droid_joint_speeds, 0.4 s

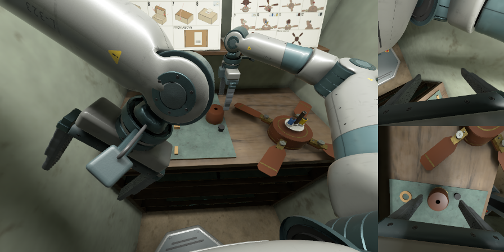R joints 92 44 -83 92 -89 99 148, 649 -292 147, -1 -1 -100, -99 17 0, 116. L joints 130 4 -96 135 -39 102 -80, 277 147 290, 2 71 -70, 30 67 68, 128. Torso joints 709. Base. Camera 134 -17 554, 67 -13 -73, -19 -98 0

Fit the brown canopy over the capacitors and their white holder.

[-0.06, -0.05, -0.02, -0.03, -0.05, -0.06, 0.02, 0.10, 0.00, 0.00, 0.00, 0.00, 0.00, 0.00, 0.00, 0.00, 0.000, 0.000, 0.000, 0.000]
